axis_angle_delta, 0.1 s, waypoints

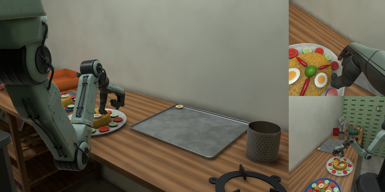R 615 152 66, 2 12 -99, 97 -22 0, 36, tips 18 18 137, 20 95 139, 8 52 89, -13 48 80. Base. Camera -354 -586 547, 82 47 -33, 49 -87 -4

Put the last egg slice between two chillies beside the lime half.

position: 12.3 -8.9 0.0; rotation: -0.34 0.00 0.94 6.3; gripper: 3.6; thumb: 0.2 0.0 -0.1; index: 0.0 0.0 -0.1; middle: 0.0 0.0 0.0; ring: 0.0 0.0 -0.1
base: 0.0 0.0 0.0
